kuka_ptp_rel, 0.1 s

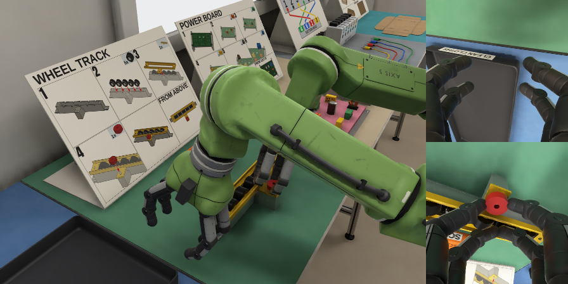R joints -22 -8 38 76 142 110 64, 513 -36 66, 26 5 -97, -21 98 0, 22, tips 18 -19 147, 18 19 146, -18 8 143, -18 -5 142. L joints -1 20 -4 99 142 114 130, 604 183 107, 36 -1 -93, -90 23 -36, 60, tips 18 38 147, 18 -38 147, -18 -38 147, -18 38 147. Torso joints 770. Base. Camera 407 569 528, 29 -80 -52, -94 -34 0

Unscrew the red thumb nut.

R: PTP_REL {A1 1.49, A2 0.14, A3 0.87, A4 -1.37, A5 2.98, A6 0.94, A7 -13.76}
R: GRIP(6.9)
L: GRIP(59.8)
